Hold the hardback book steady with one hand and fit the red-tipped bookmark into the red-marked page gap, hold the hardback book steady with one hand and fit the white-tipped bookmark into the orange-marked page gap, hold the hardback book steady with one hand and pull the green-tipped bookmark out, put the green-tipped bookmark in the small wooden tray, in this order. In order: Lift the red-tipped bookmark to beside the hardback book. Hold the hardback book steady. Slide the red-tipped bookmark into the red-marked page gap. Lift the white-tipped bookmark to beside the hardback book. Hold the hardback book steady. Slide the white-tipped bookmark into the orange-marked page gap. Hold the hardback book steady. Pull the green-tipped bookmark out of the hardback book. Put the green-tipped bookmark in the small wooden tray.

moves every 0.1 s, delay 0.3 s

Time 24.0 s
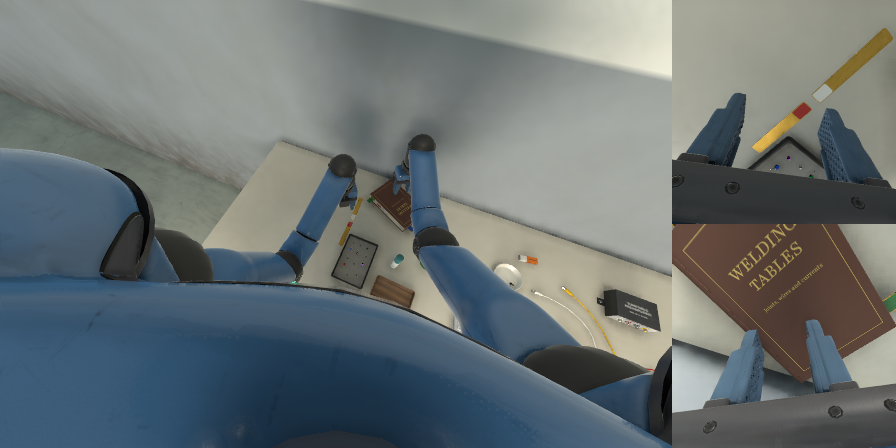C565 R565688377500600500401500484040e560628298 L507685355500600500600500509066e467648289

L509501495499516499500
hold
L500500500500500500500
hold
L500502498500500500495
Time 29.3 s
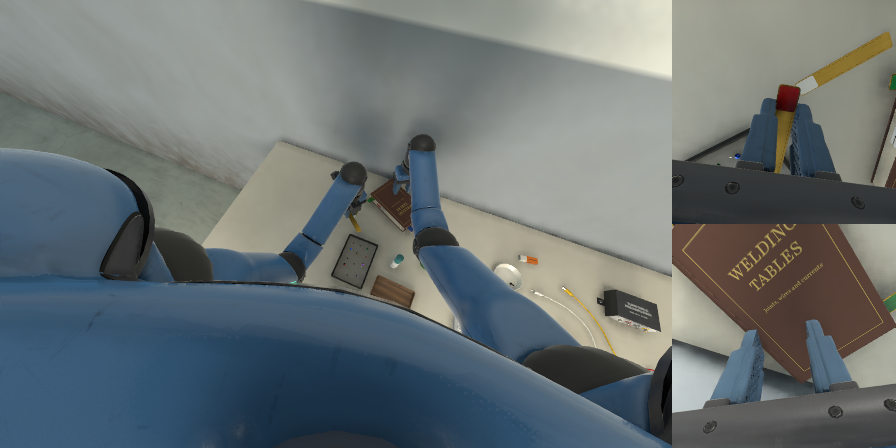C565 R565689377500600500401500484040e560628297 L514689352500600500587500550017e469647288

L500499512501459500500
L501498512501459500500
L501499511500459500500
L501499512500459500500
L501498512500459500500
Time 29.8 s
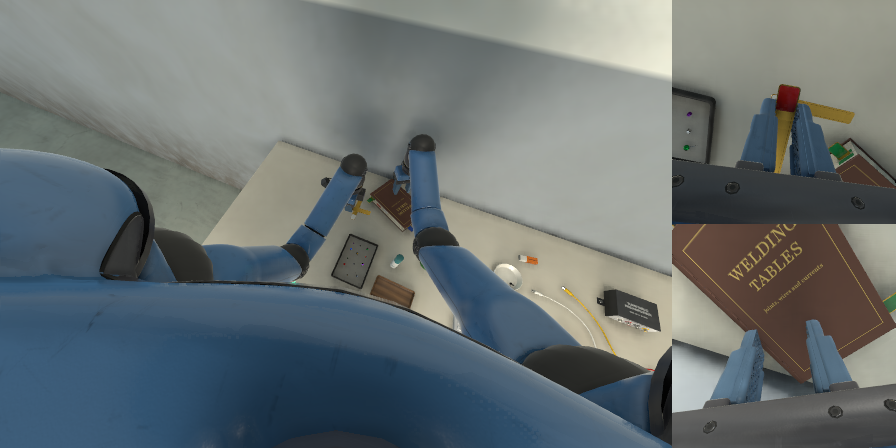C565 R565688377500600500401500484040e560628297 L514688359500600500525500597017e471645294

L500498510500462499500
L500499508500468500500
L500500505500482500500
L500499502500494500500
L500499500
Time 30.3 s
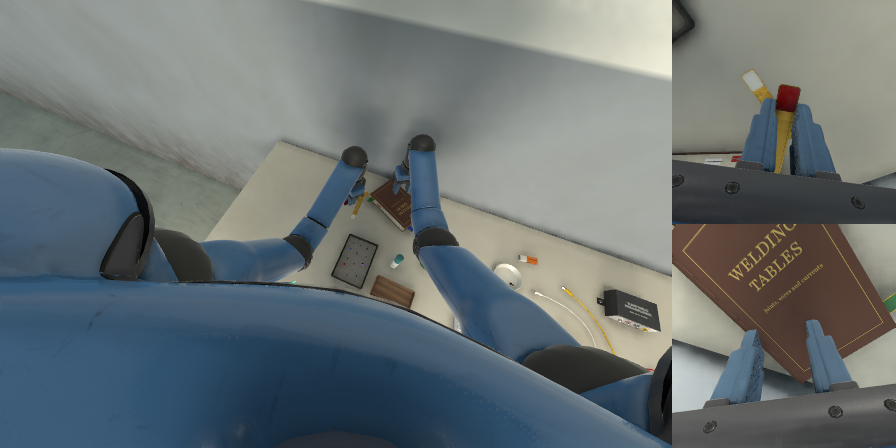C565 R565688377500600500401500484040e560628297 L515688365500600500451500587017e473643299

hold
R500501499 L502500498
R500510498500501500500 L507504490
R500518497500502500500 L513509481501501500500
R500519497 L518512475
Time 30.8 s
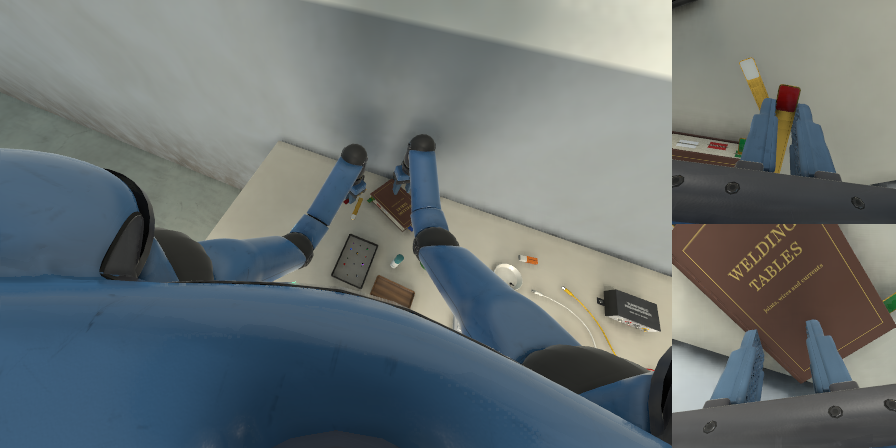C565 R565688377500600500401500484040e560628297 L515688367500600500437500577017e474642300

R500515498 L520513472500501500500
R500512499 L517517477
R500510500 L513521485500501499500
R500510500 L508520495
L505518502
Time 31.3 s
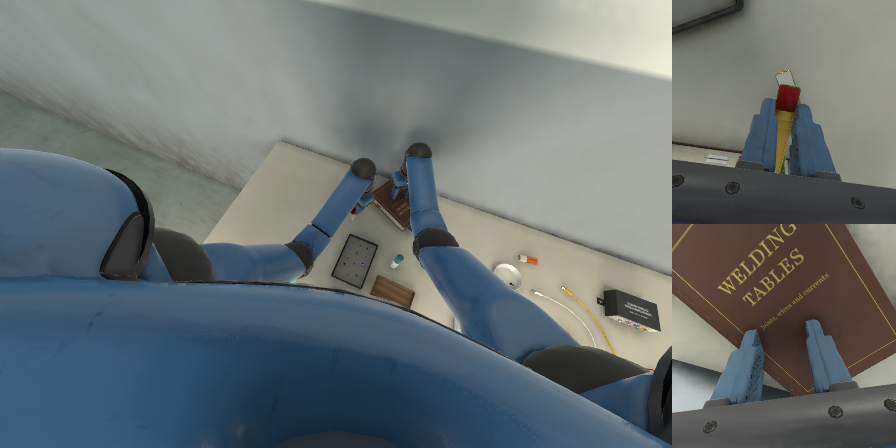C565 R565696376500600499401500486040e560628297 L522693357499600500438499578017e474645294

L506511506499500500500
L506504506
L504500505
L502500503
hold
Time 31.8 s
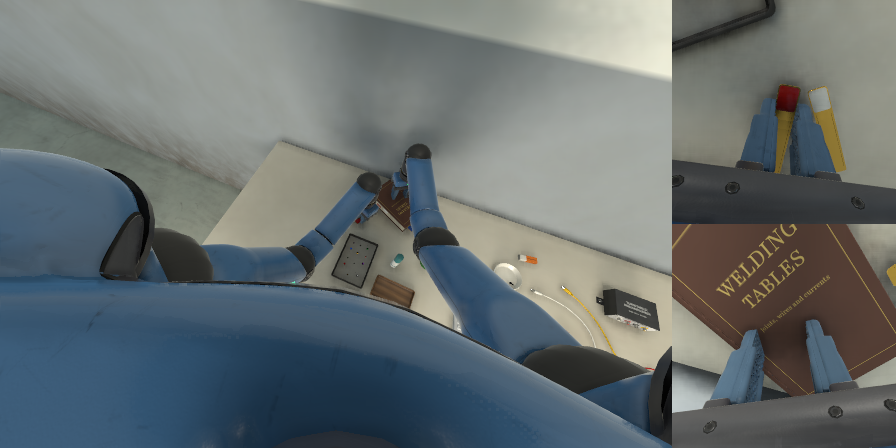C565 R565697377500600500401500486040e561628298 L527702354500600500438500579017e476645293

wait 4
L500502503
L501502504
hold
hold
hold
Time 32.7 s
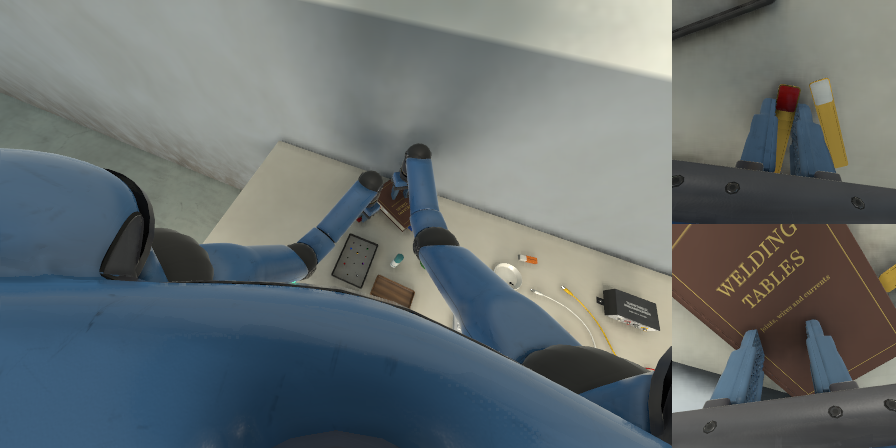C565 R565697377500600500401500486040e560628299 L528702355500600500438500579017e477644294

L502501503500500500508
L503502504
L504502505
L505501505
L506500505
L507501506
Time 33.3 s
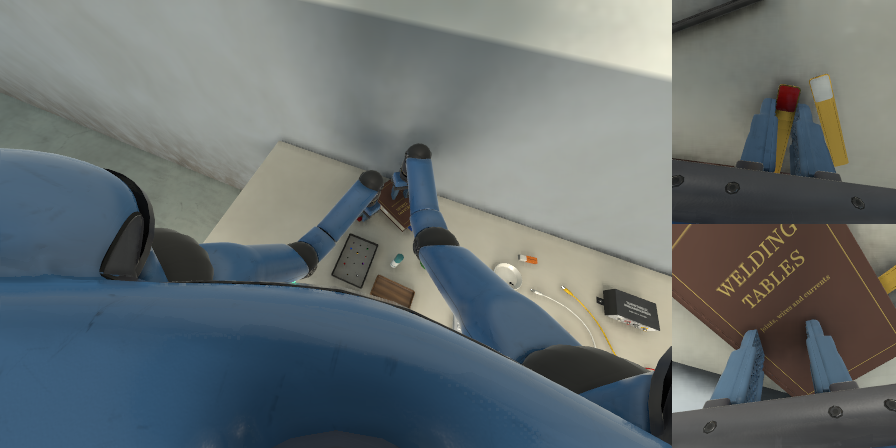C565 R565697377500600500401500486040e561628299 L529702356500600500438500579017e477644295

L509501509
L511501510500500500497
L512501510
L511501510
L506501507499500500496
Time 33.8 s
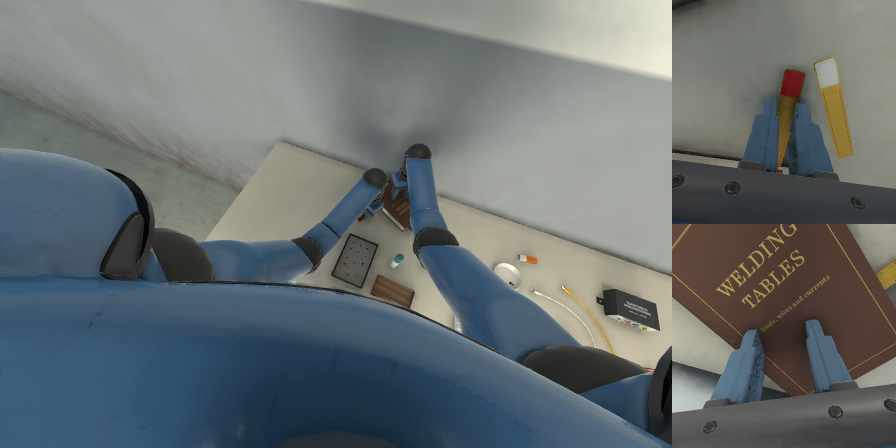C565 R565697377500600500401500486040e561628299 L532702359500600500438500579015e480642298

L502501503499500500497
L500501501500500500500
L501501502500500500497
L501501502
hold
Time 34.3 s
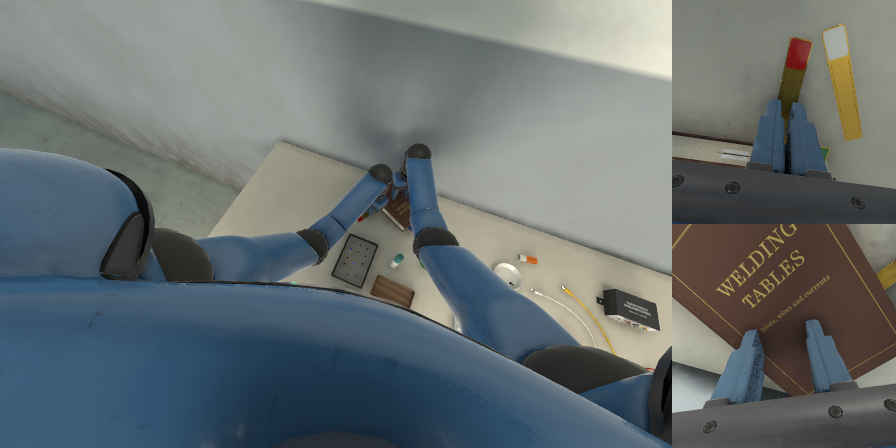C565 R565697377500600500401500486040e560628299 L536702362500600500438500579008e484639302

R501502502
hold
hold
hold
hold
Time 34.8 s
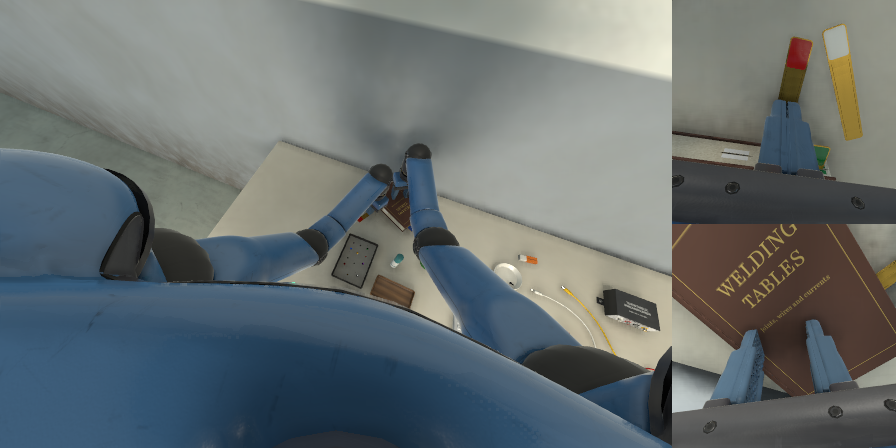C565 R565697377500600500401500486040e560628298 L536702361500600500438500579000e484639302

L500501500500500500527
hold
hold
hold
hold
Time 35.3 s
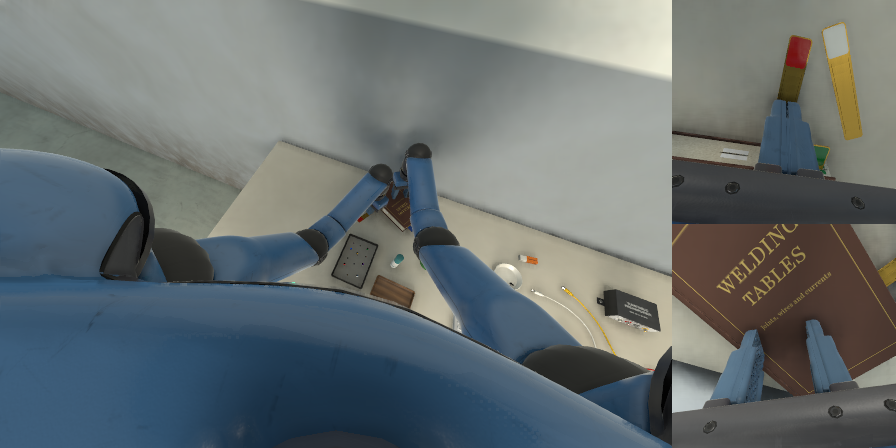C565 R565697377500600500401500486040e560628298 L536702361500600500438500579000e484639301

hold
hold
L496501497
L491504494
L491507495
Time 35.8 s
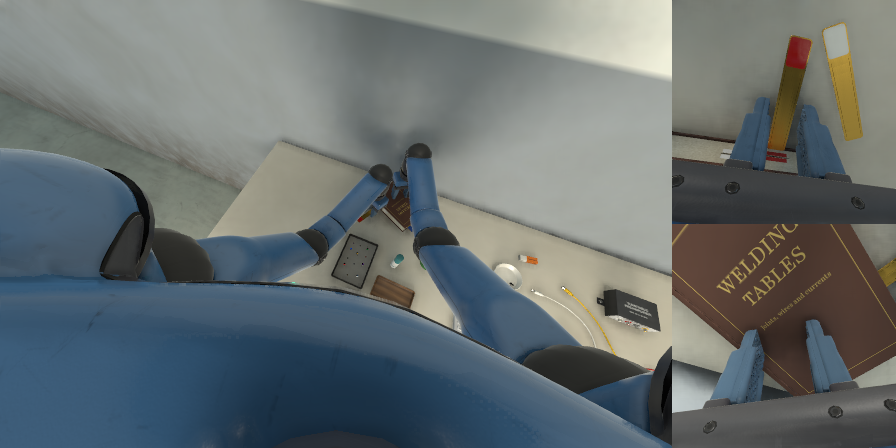C565 R565697377500600500401500486040e560628298 L536702361500600500438500579027e484639301

L496507498
L499505499
hold
L500501500
L500500500500501500497
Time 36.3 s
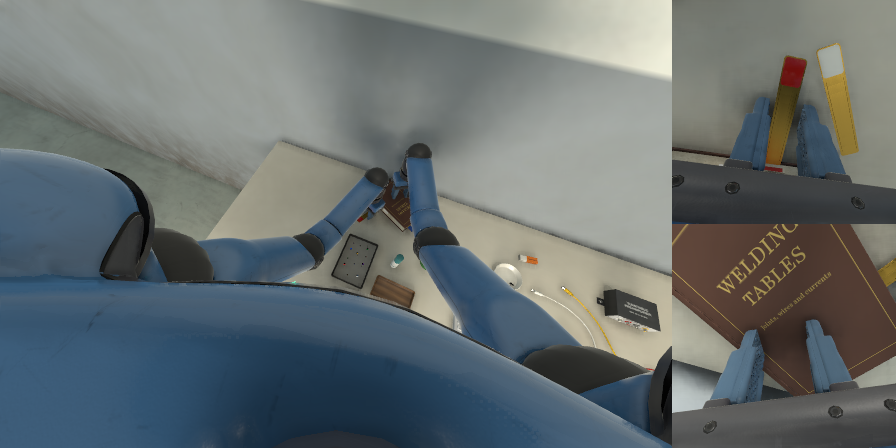C565 R565697377500600500401500486040e560628298 L533705359500600500438500579027e481641299

L500500500500501500496
L500500500500500500500
hold
L500500501500500500497
hold
L500500500500500500497
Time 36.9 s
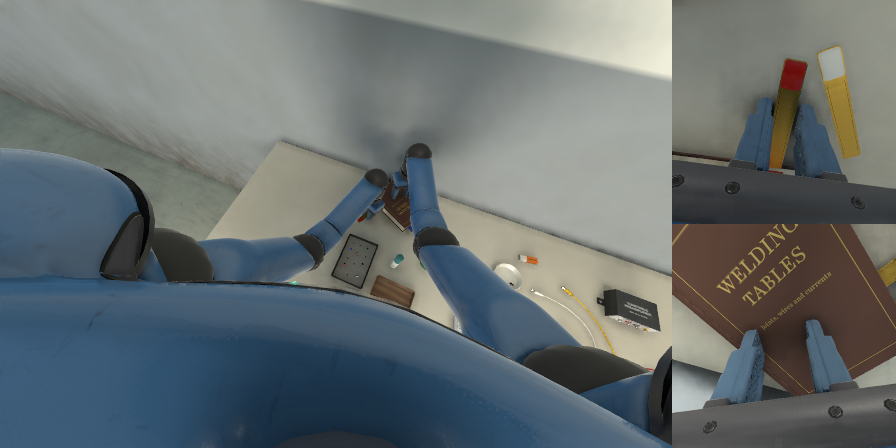C565 R565697377500600500401500486040e560628298 L533705359500600500439500579023e481641299

hold
L500501500500500500497
hold
hold
hold
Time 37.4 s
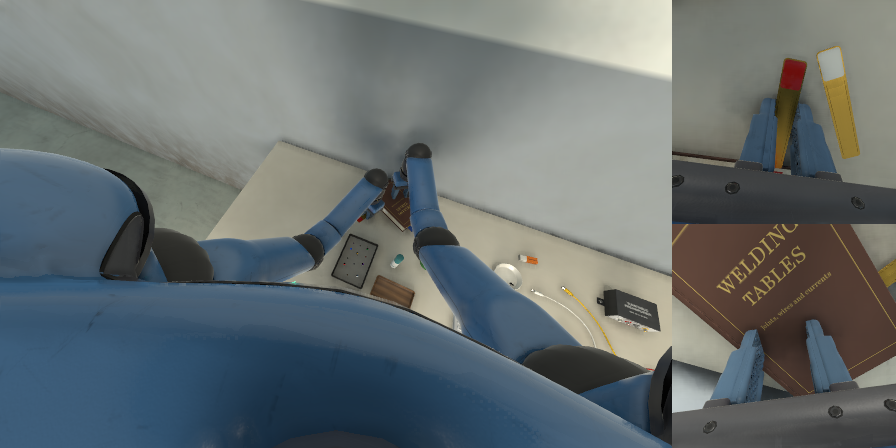C565 R565697377500600500401500486040e560628298 L533705359500600500439500579017e481641299

R500507499 L499498499499500501500
R500511499 L498495497499499502500
R500512499 L499494498
L500495500
hold
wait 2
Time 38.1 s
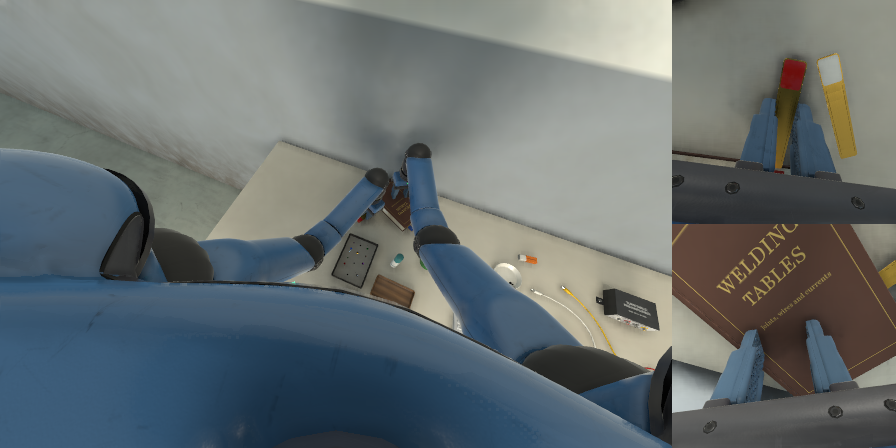C565 R566697378500600500401500486040e561627300 L532703359498600499438500579017e481641299

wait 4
L501501503
L502501503
hold
L501501502
hold
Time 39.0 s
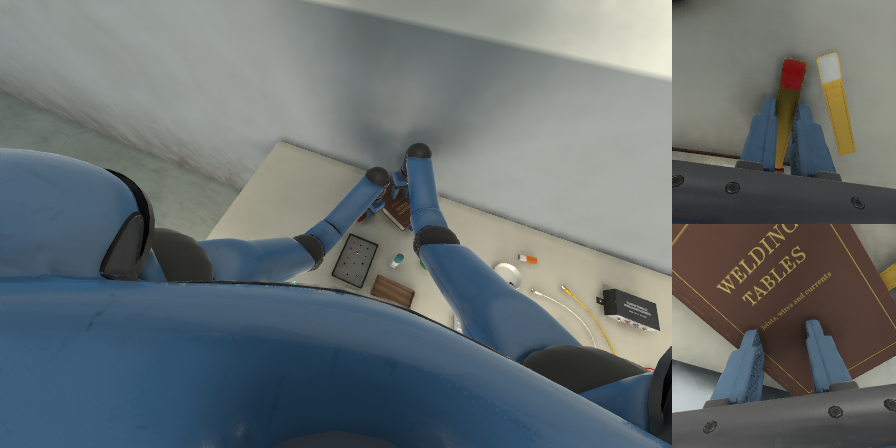C565 R566697378500600500401500486040e561627299 L532702359498600499438500579017e481641299

hold
L501502503
L502502504
L503501504
L503501504
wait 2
L501501502
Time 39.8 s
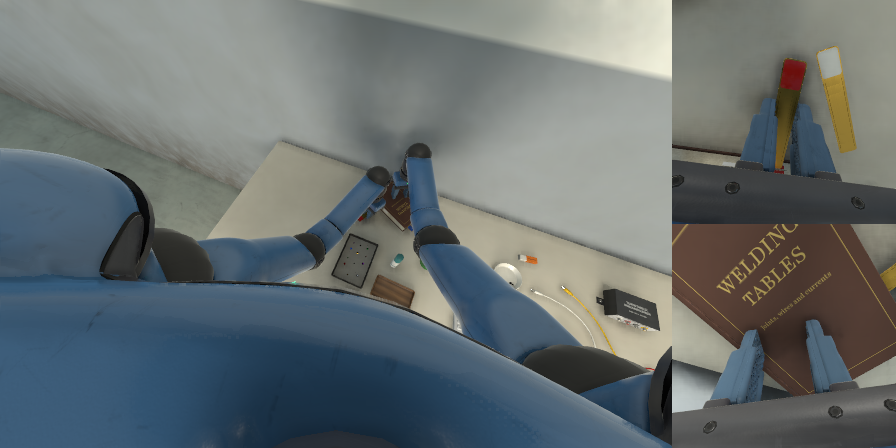C565 R566697378500600500401500486040e561627299 L533702360498600499438500579017e482640300

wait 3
L504502504
L507502507
L509501509
L511501510
L512501511
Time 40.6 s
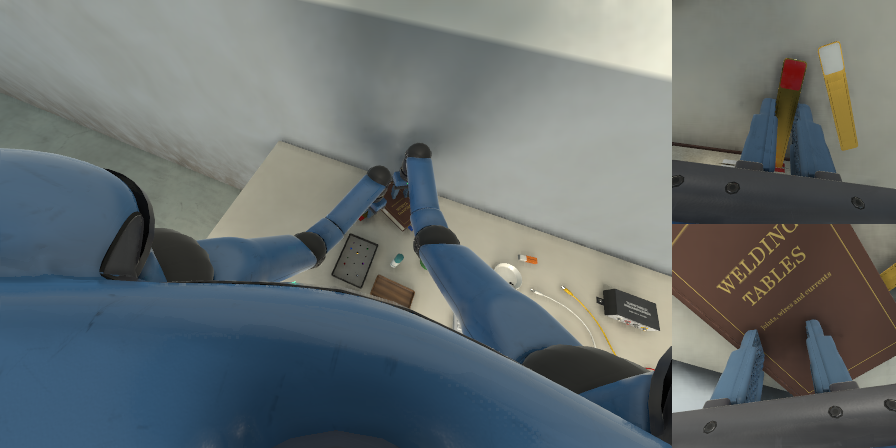C565 R566697378500600500401500486040e561627299 L534703360498600499438500579017e483640301

L511501510
L508501508500500500508
L503501504
hold
hold
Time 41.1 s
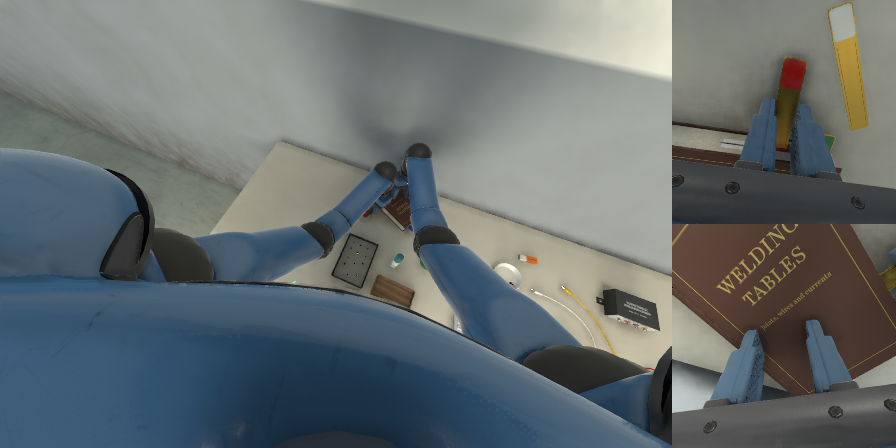C565 R566697378500600500401500486040e561627300 L540702364498600499438500579018e488635306

hold
hold
L501501502500500500514
L501501502500500500509
L500502502
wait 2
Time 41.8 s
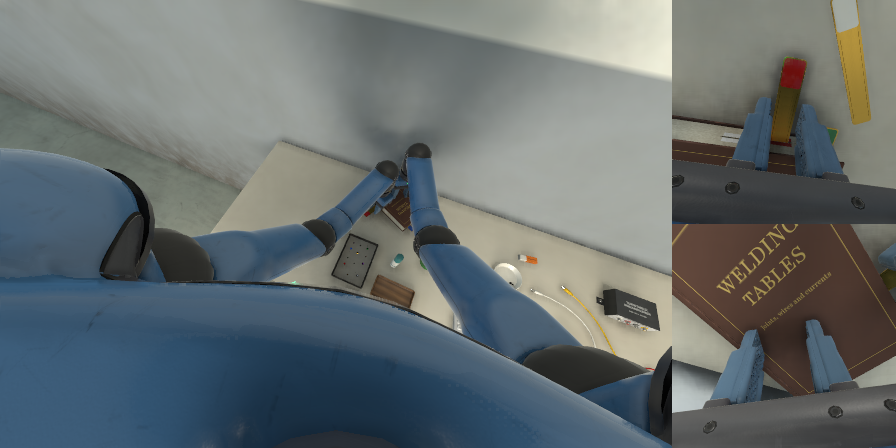C565 R566697378500600500401500486040e561627299 L540702365498600499438499579031e489634307

hold
L499499500
L496495498
L490494494499500500473
L484497489500500499500
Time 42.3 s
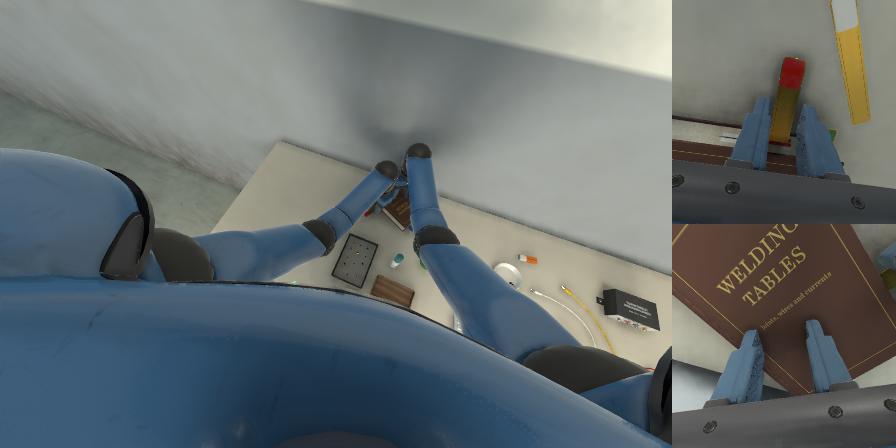C565 R566697378500600500401500486040e561627299 L540702365498600500438499579027e489634307

L478500485
L475501482500500499500
L480505485
L489512493
L499513501
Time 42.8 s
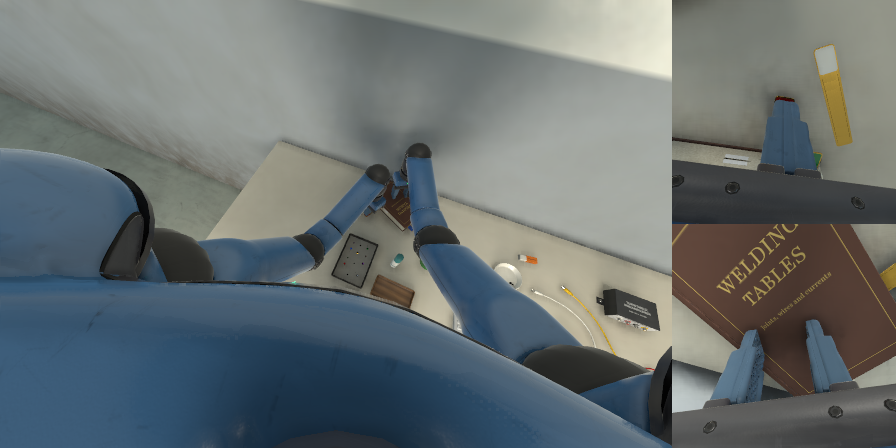C565 R566697378500600500401500486040e561627299 L531700359499600500438500579000e481641300

L506508506
L512502510
L516500513
L517501515
L517500515
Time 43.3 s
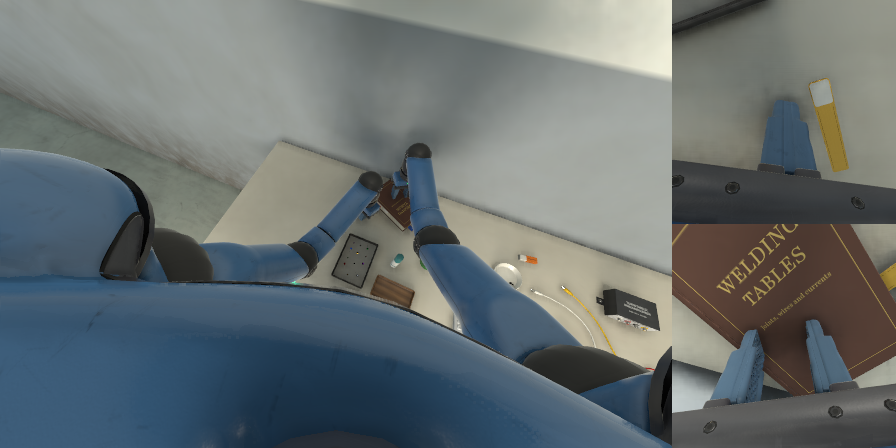C565 R566697378500600500401500486040e561627299 L529704356500600500438500579000e477644295

L515500513
L511501510
L507501506
L503501504
hold
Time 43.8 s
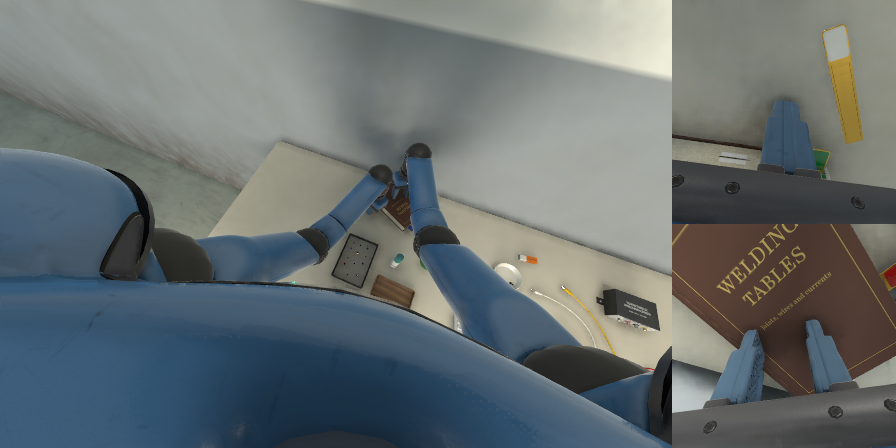C565 R566697378500600500401500486040e561627299 L536703362500600500438500579000e484638303

hold
L496489498500500499540
L491476493500500500540
L490472492500500500540
L493472495500500500540
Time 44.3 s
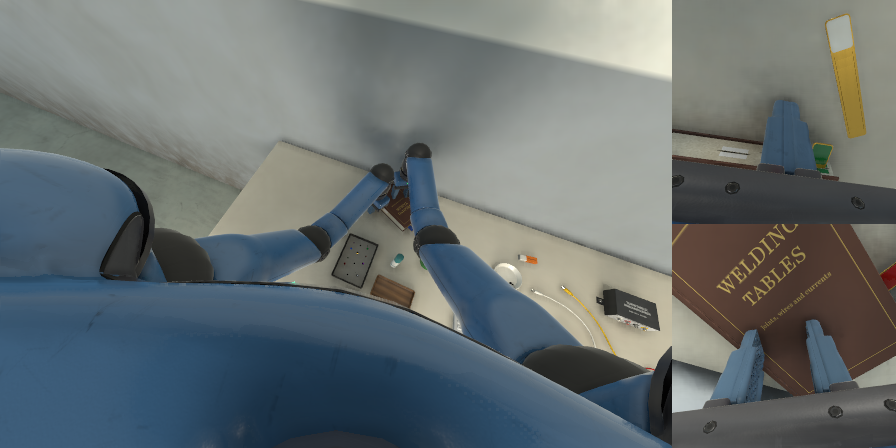C565 R566697378500600500401500486040e561627299 L537702363500600500438500579000e486637304

L496483498499500501540
L499496500499500501540
L500501502499500500531
L500502502
hold
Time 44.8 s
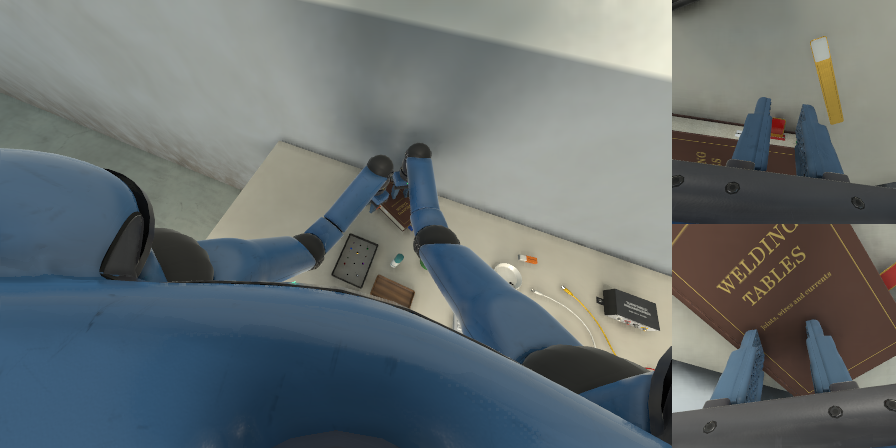C565 R566697378500600500401500486040e561627300 L533689359500600500438500579032e482641300

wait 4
L502501502
hold
hold
hold
R499500499 L485501508500496500483
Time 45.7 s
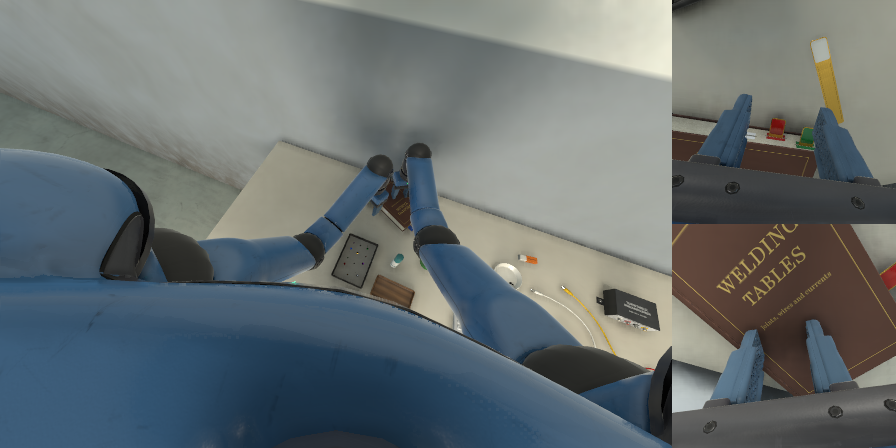C565 R566697378500600500401500486040e561627299 L533689359500600500438500579056e482641300

R495487497500501500526 L468500515500491500500
R481479492500506500500 L454498520500487500500
R465481484500511500500 L446496523500485500500
R454488478500514500500 L442496523500484501500
R450494476500515500500 L442496523500483501500
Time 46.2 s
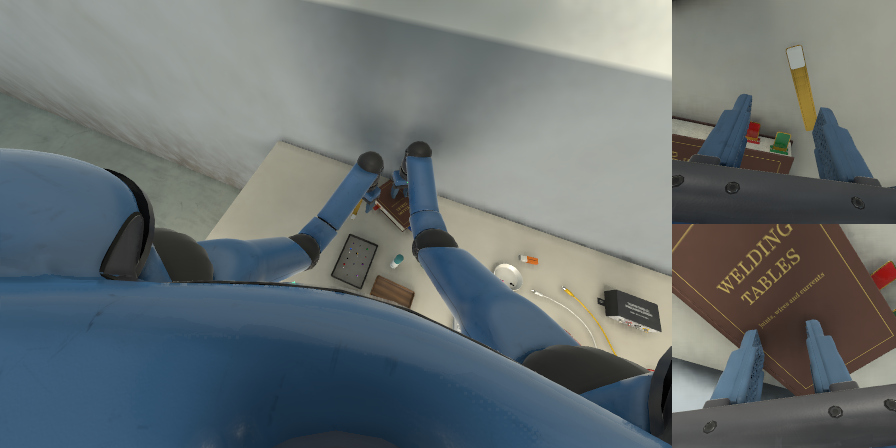C565 R563693375500600500401500488040e559629296 L524689362500600500431500573055e478642298

R450497476500516500500 L443497524500483500500
R451498477500516500500 L445497525500484500500
R452498478499515501500 L455497520500487501500
R453498479499514501500 L467498514501491501500
R462498482500512500500 L482499507501495501500
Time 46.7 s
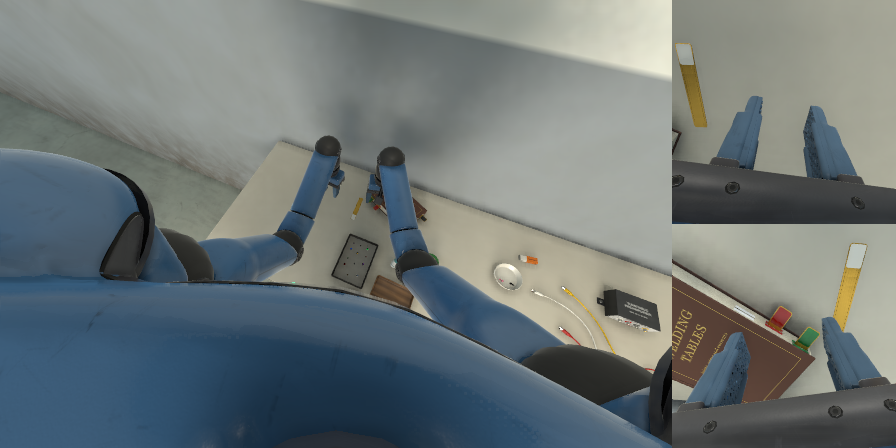C565 R538688364500600500401500515066e550637286 L493687376501600499412501548039e467643302

R474498486500509500500
R487499493
hold
hold
hold
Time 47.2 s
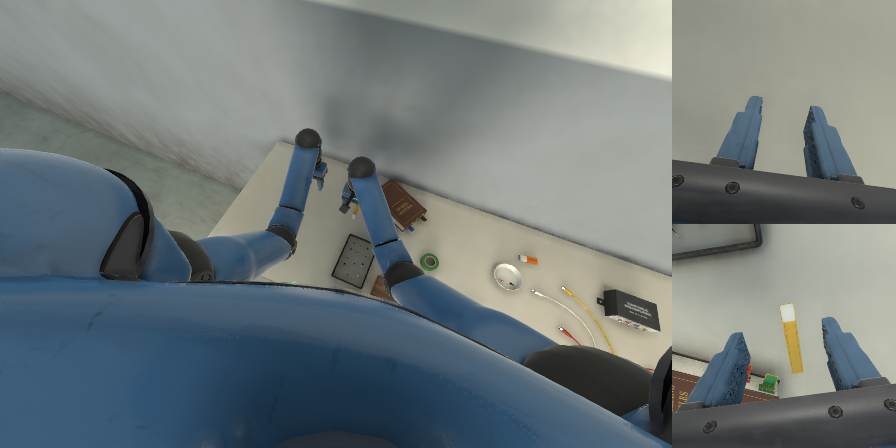C565 R518687355501600500407500537066e543640280 L481687381500600500407500537039e462642305

hold
hold
L499499499
L499498498
R500500500
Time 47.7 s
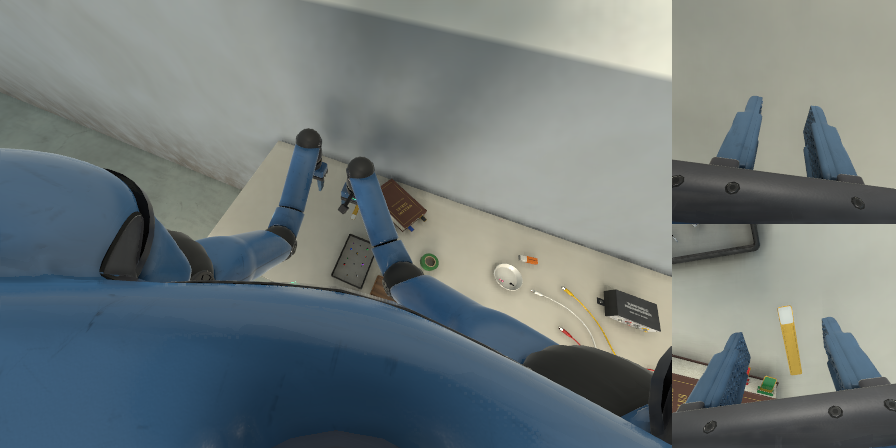C565 R518687355500600500407500537066e542640279 L481687381500600500407500537039e462642305

hold
hold
R504510511500501500497
R508521521
R509527525
R508529523
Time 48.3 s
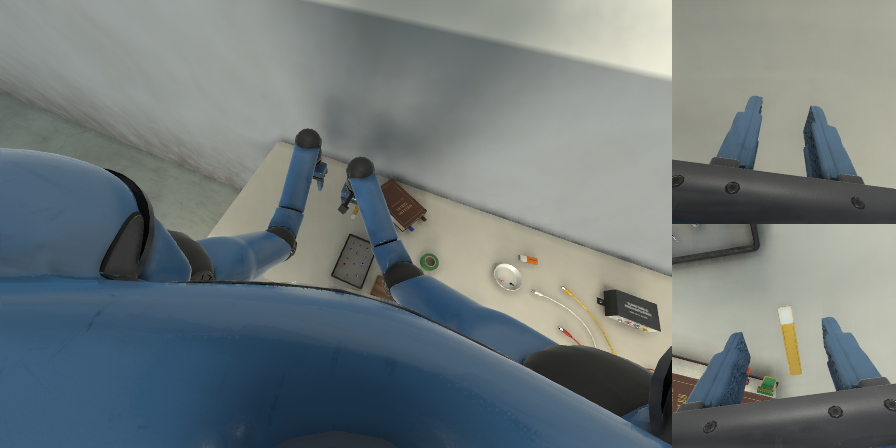C565 R518687355500600500407500536066e542640279 L481686381500600500407500537039e462643304

R505525514
R502519504501501500497
R500514500
R500510499501500500497
R500506500
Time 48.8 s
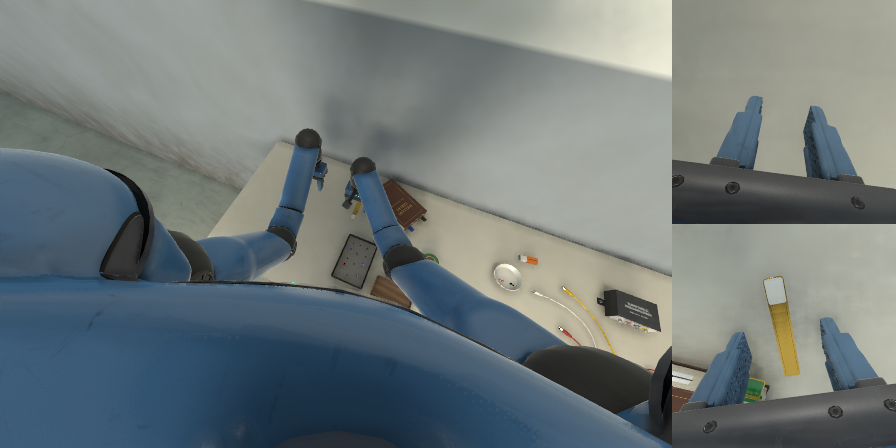C565 R522701365500600499407501537063e542634289 L481686381500600500407500537039e462643304

R500502500500500500497 L500500500
hold
R500502500500500500497
hold
R500502499500500500497
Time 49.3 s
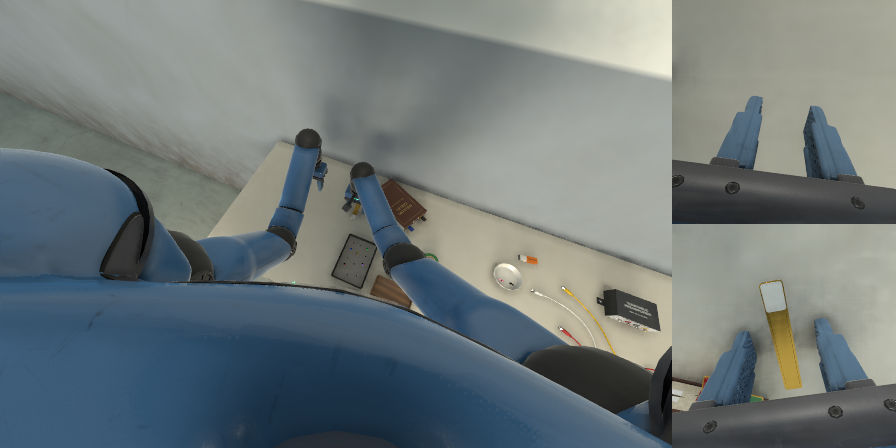C565 R522705366500600500407500538054e542633290 L481686381500600500407500537039e462643305

hold
R500502499500500500497
hold
R500502499500500500497
hold
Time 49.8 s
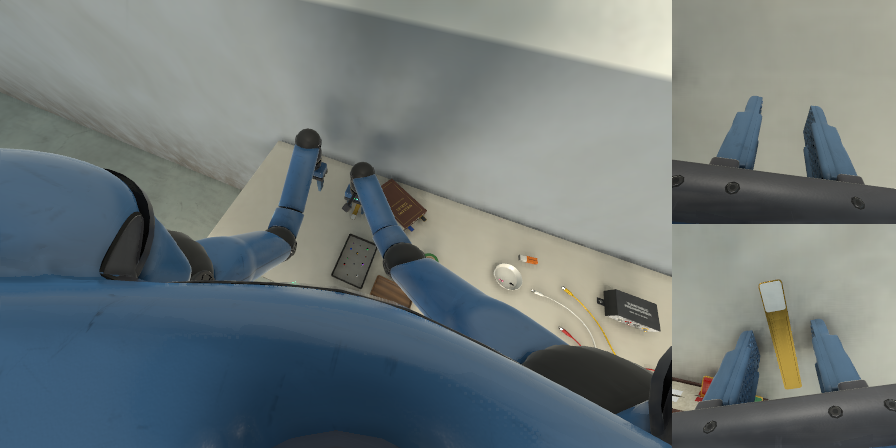C565 R522705366500600500408500538047e542633290 L481686381500600500407500537039e462643305

R500502500500500500497
hold
R500502499500500500497
hold
R500502499500500500497
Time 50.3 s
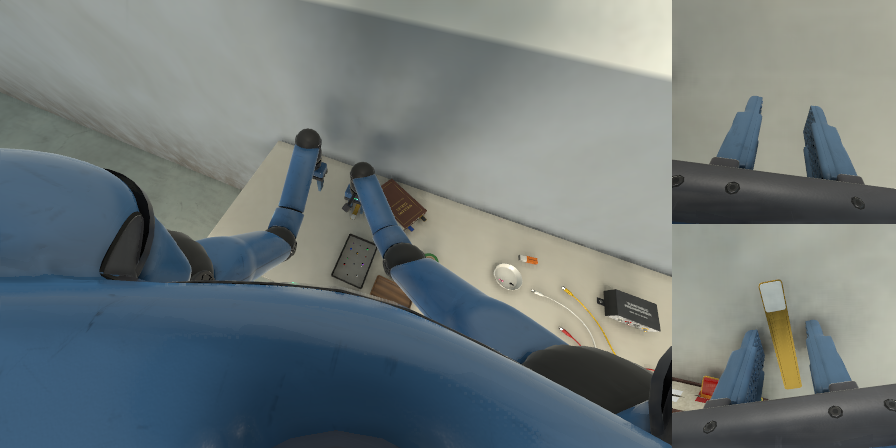C565 R522705366500600500408500538039e542633290 L481686381500600500407500537039e462643305

hold
R500502500500500500497
hold
R500502500500500501497
hold
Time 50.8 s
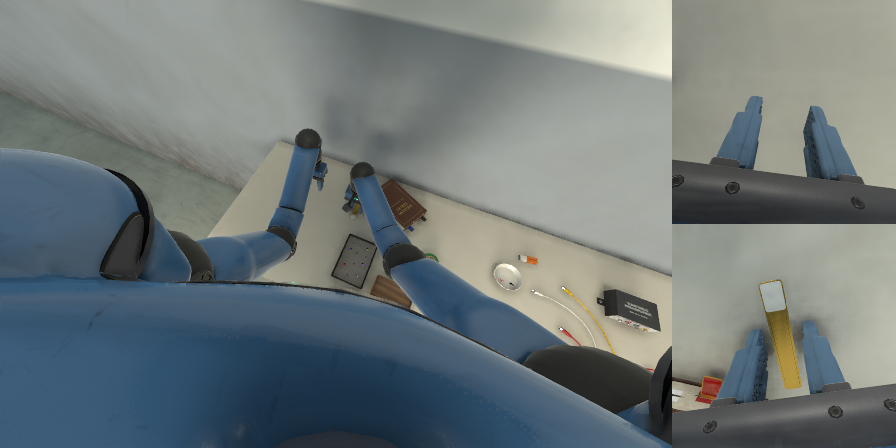C565 R522705366500600500407500538033e542633290 L481686381500600500407500537039e462643305

R500502499500500500497
hold
R499502500500500500497
hold
R499502500500500500497
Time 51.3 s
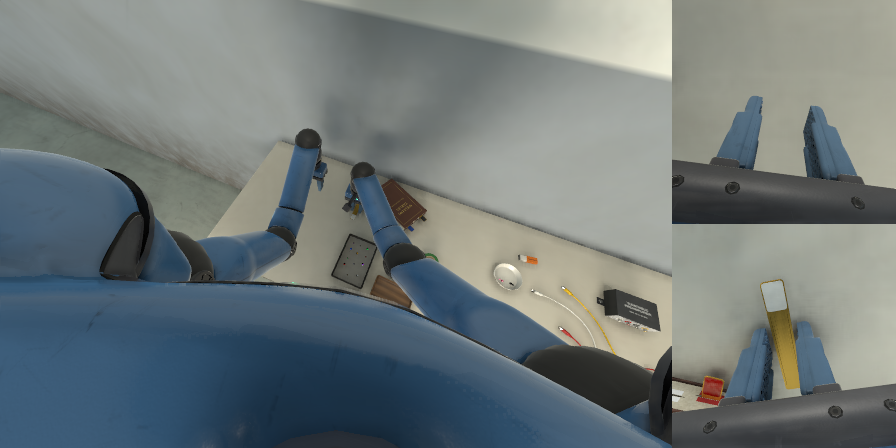C565 R522705366500600500408500538024e542633290 L481686381500600500407500537039e462643305

hold
R500502500500500500497
hold
R500502500500500500497
R500502500500500500497
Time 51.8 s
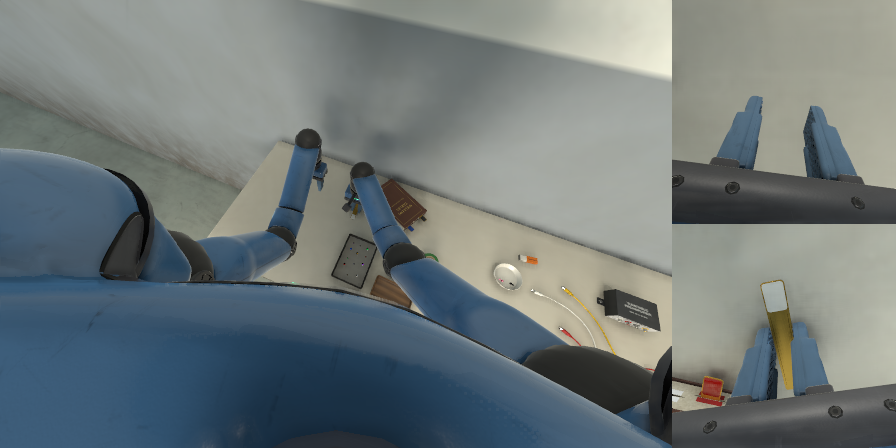C565 R522705366500600500407500538018e542633290 L481686381500600500407500537039e462643305

hold
R500502500500500500497
hold
R500499500
R500488500
R502474500500499500500 L502500500
R511465497500496500500 L515500496500503500500
R523465493500492500500 L531500493500506500500
R539478488500487500500 L545500490500508500500
R551491485500482500500 L554501488500510500500
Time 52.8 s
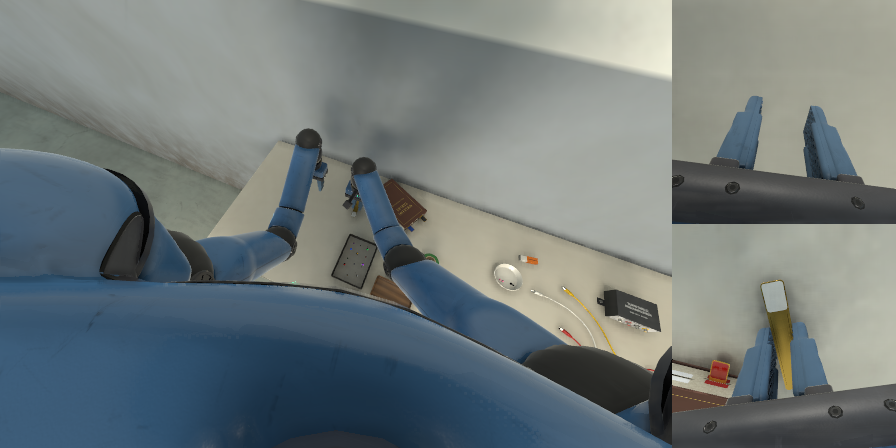C565 R523698365500600500407500537017e543634288 L482686380500600500407500538039e462643304

R557498484499480500500 L558502487500511500500
R557499484499480500500 L559502488500511500500
R556499484500480500500 L558501488500512499500
R556499484500480499500 L557501487500512499500
R556499484500480499500 L557501487500511499500
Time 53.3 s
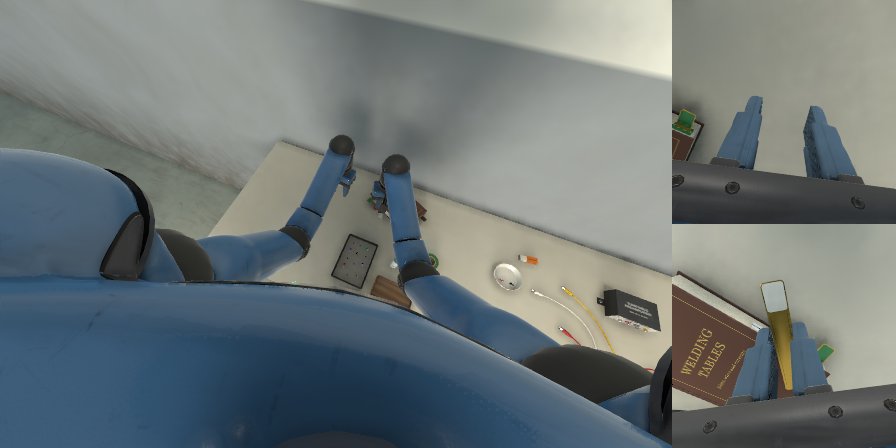C565 R547690358499600500400499508017e552640280 L509687375499600500416499554039e471641304

R556498484500481499500 L558501487500511500500
R556499484500481499500 L558501488500511500500
R557499484500480500500 L556500488500511499500
R556499484500480500500 L545500490500509499500
R553498485500481499500 L532500493500506499500
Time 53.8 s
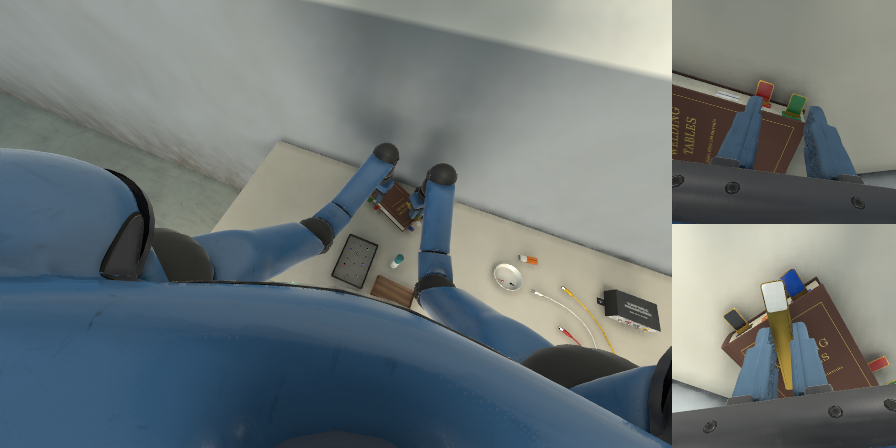C565 R578689350500600500404500471017e562644273 L541688368499600500429499571039e487634307

R542498487500485499500 L517500497500503499500
R530499491500489499500
R516499496
R504499499499498499500
hold
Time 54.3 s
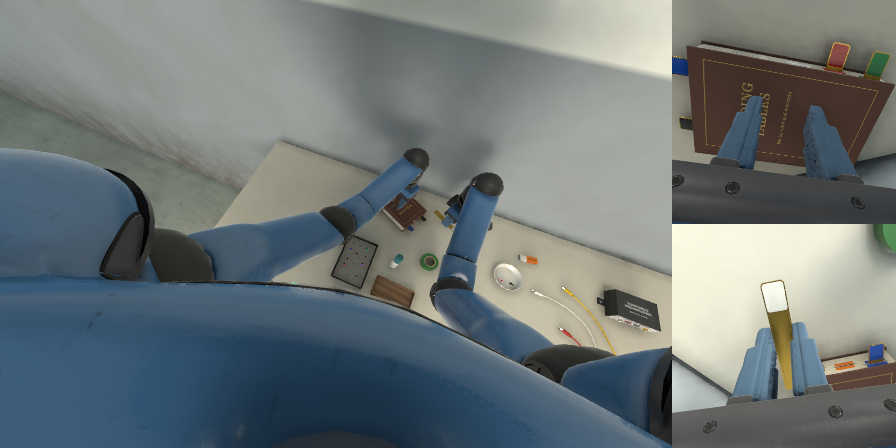C565 R605688342499600500419499441017e571644270 L559689364500600500438500579039e500624310

hold
R489503496 L499510502
R477506492 L498519504500499500500
R469508489501500500500 L498519503
R466510488 L499515501
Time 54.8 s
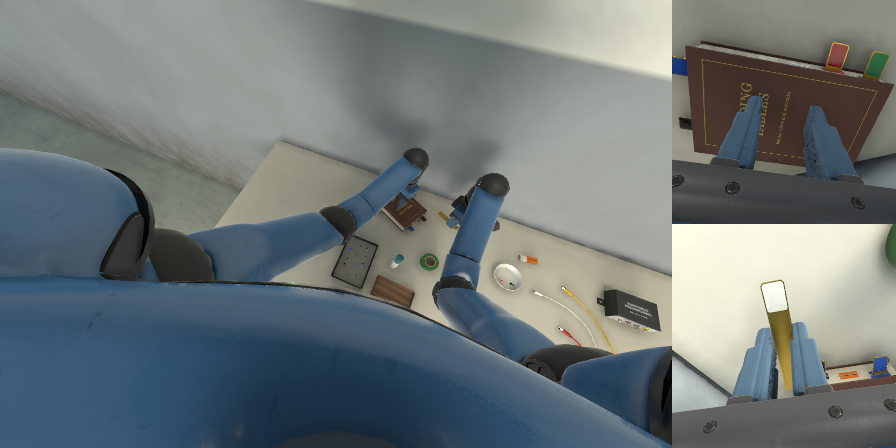C565 R607688341500600500421500438017e573644271 L559689364500600500438500579039e500624310

R471515490 L499513500
R480518494 L500510500
R489520499 L499511499
R495518505
R497511507 L499511499
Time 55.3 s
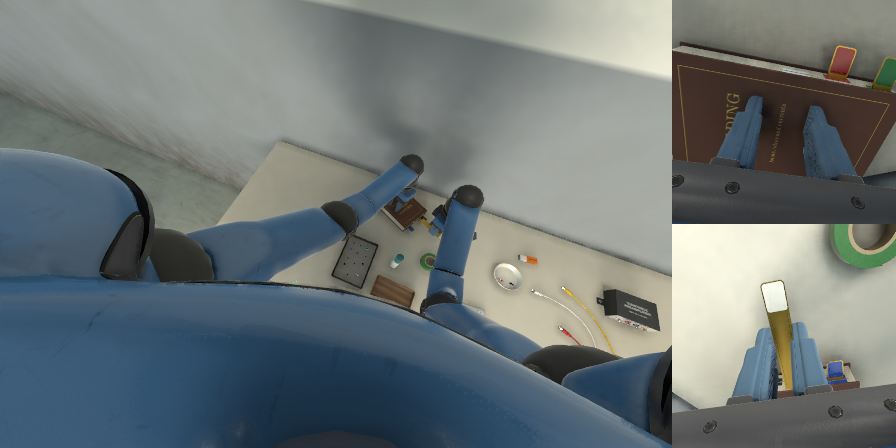C565 R592695336500600501422501438017e566648262 L559697366500600500438500578039e502622313

R497504507
R498501505
hold
hold
hold
